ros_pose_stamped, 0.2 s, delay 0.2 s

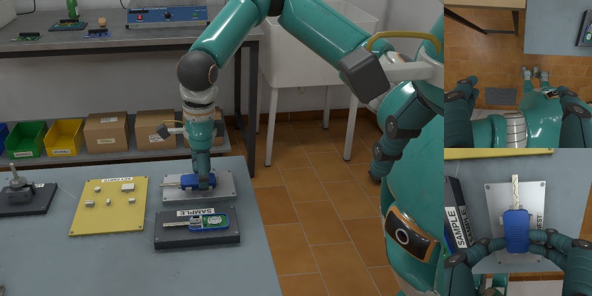R 455 -238 26, 0 0 -100, 1 -100 0, 31, tips 0 -26 129, 12 23 130, -12 23 130. L 301 219 310, 0 0 -100, 0 -100 0, 126, tips 0 75 145, 12 -74 147, -12 -74 147. Base. Camera 467 421 507, -7 -85 -53, -100 9 -2
right_pose: {position: {x: 0.4549, y: -0.2385, z: 0.0258}, orientation: {x: -1.000, y: -0.007, z: 0.000, w: 0.001}}
right_gripper: {position: 0.0315}
right_thumb: {thumb_x: 0.0000, thumb_y: -0.0258, thumb_z: 0.1294}
right_index: {index_x: 0.0115, index_y: 0.0228, index_z: 0.1302}
right_middle: {middle_x: -0.0115, middle_y: 0.0227, middle_z: 0.1303}
left_pose: {position: {x: 0.3008, y: 0.2187, z: 0.3098}, orientation: {x: 1.000, y: 0.001, z: 0.000, w: 0.000}}
left_gripper: {position: 0.1261}
left_thumb: {thumb_x: 0.0000, thumb_y: 0.0751, thumb_z: 0.1454}
left_index: {index_x: 0.0115, index_y: -0.0741, index_z: 0.1465}
left_middle: {middle_x: -0.0115, middle_y: -0.0741, middle_z: 0.1465}
base: {forward: 0.0000, left: 0.0000, turn_left: 0.000}

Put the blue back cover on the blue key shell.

right_pose: {position: {x: 0.4539, y: -0.2385, z: 0.0248}, orientation: {x: -1.000, y: -0.007, z: 0.000, w: 0.001}}
right_gripper: {position: 0.0364}
right_thumb: {thumb_x: 0.0000, thumb_y: -0.0289, thumb_z: 0.1294}
right_index: {index_x: 0.0115, index_y: 0.0258, index_z: 0.1303}
right_middle: {middle_x: -0.0115, middle_y: 0.0257, middle_z: 0.1304}
left_pose: {position: {x: 0.3009, y: 0.2188, z: 0.3098}, orientation: {x: 1.000, y: 0.001, z: 0.000, w: 0.000}}
base: {forward: -0.0001, left: 0.0002, turn_left: 0.000}
